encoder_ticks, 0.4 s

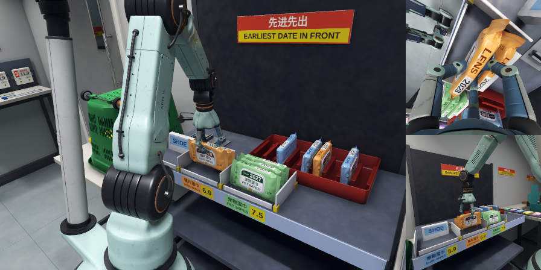R joints -22 7 118 -6 46 24, 351 144 98, -1 -1 -100, 100 3 -1, 27, tips 0 -22 147, 18 12 146, -18 11 146. Torso joints 173. Base. Camera -287 -429 556, 66 62 -43, 65 -75 -8
1797,2122,3390,1982,2572,2319,27,0,-22,147,18,12,146,-18,11,146,173,0,0,2048

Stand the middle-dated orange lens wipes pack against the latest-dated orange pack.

1803,2163,3391,1981,2539,2315,25,0,-19,146,18,11,146,-18,10,146,173,0,0,2048
